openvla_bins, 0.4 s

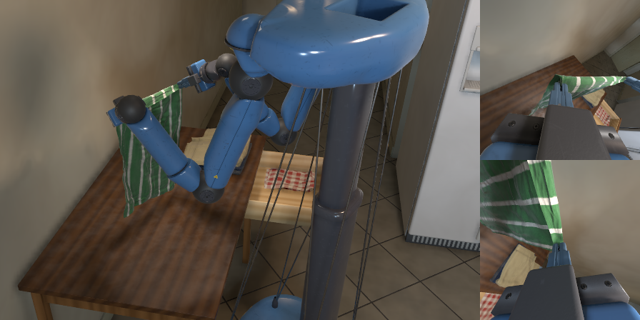R -197 -262 1795, -71 16 69, -41 -89 -22, 2. L -363 -139 1598, -33 -2 94, 84 -47 28, 2. Base. Camera 2041, 3 -84 -54

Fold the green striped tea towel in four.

129 130 129 129 129 130 4 128 129 128 138 135 78 4 128 128 128
